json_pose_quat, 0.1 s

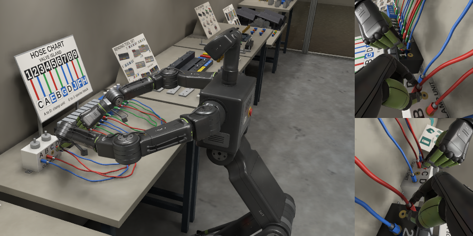R 635 151 931, 65 3 -76, 0 100 3, 2, tips 13 34 124, 16 58 126, 6 45 63, -10 43 56, -22 42 51. L 635 299 930, 65 -3 -76, 0 100 -4, 2, tips 13 -35 125, 16 -58 126, 7 -45 62, -10 -43 56, -22 -42 51. Base. Camera -324 1544 1804, 31 -85 -43, -93 -36 5
{"right": {"position": [0.635, 0.151, 0.931], "rotation": [0.348, 0.004, 0.937, 0.015], "gripper": 0.002, "thumb": [0.013, 0.034, 0.124], "index": [0.016, 0.058, 0.126], "middle": [0.006, 0.045, 0.063], "ring": [-0.010, 0.043, 0.056], "little": [-0.022, 0.042, 0.051]}, "left": {"position": [0.635, 0.299, 0.930], "rotation": [0.347, -0.007, 0.938, -0.020], "gripper": 0.002, "thumb": [0.013, -0.035, 0.125], "index": [0.016, -0.058, 0.126], "middle": [0.007, -0.045, 0.062], "ring": [-0.010, -0.043, 0.056], "little": [-0.022, -0.042, 0.051]}, "base": [0.000, 0.000, 0.000]}

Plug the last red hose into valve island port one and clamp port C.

{"right": {"position": [0.639, 0.151, 0.928], "rotation": [0.346, 0.005, 0.938, 0.016], "gripper": 0.000, "thumb": [0.015, 0.045, 0.121], "index": [0.018, 0.049, 0.122], "ring": [-0.011, 0.043, 0.056], "little": [-0.021, 0.041, 0.051]}, "left": {"position": [0.640, 0.298, 0.927], "rotation": [0.344, -0.008, 0.939, -0.020], "gripper": 0.000, "thumb": [0.014, -0.047, 0.121], "index": [0.018, -0.048, 0.122], "middle": [0.007, -0.045, 0.063], "ring": [-0.011, -0.043, 0.056], "little": [-0.021, -0.041, 0.051]}}
